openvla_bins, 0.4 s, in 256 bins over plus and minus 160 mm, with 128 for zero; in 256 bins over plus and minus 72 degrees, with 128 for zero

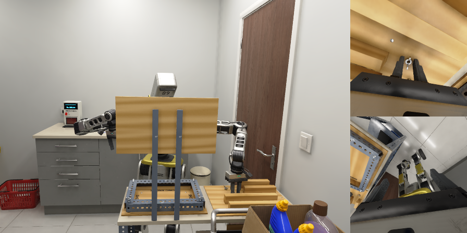R -334 192 1375, 16 96 24, -82 -1 58, 110. L 325 413 1252, -3 98 17, -96 2 -27, 24. Base. Camera 631, 3 -98 -17

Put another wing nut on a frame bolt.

128 128 128 128 128 128 255 128 127 128 128 128 128 0 128 128 128
